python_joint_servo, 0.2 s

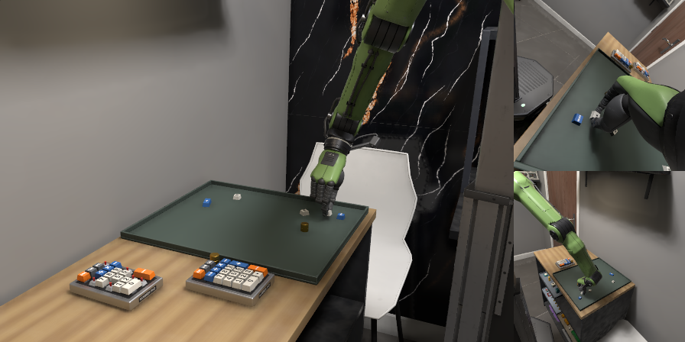R joints -56 32 36 59 22, -146 -459 32, 2 -6 -100, 99 15 1, 4, tips 15 33 124, 16 59 126, 7 44 67, -10 42 59. Torso joints 884. Base. Camera 886 102 500, -76 -57 -31, -60 80 1
arm.servo_j([-0.980, 0.552, 0.620, 1.029, 0.392])
arm.gripper.move(0.004)
arm.move_thumb(0.015, 0.033, 0.124)
arm.move_index(0.016, 0.059, 0.126)
arm.move_middle(0.007, 0.044, 0.067)
arm.move_ring(-0.010, 0.042, 0.059)
torso.move(0.884)
base.move(0.000, 0.000, 0.000)

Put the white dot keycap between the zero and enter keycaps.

arm.servo_j([-1.034, 0.602, 0.705, 0.996, 0.483])
arm.gripper.move(0.000)
arm.move_thumb(0.015, 0.039, 0.123)
arm.move_index(0.016, 0.052, 0.124)
arm.move_middle(0.006, 0.044, 0.066)
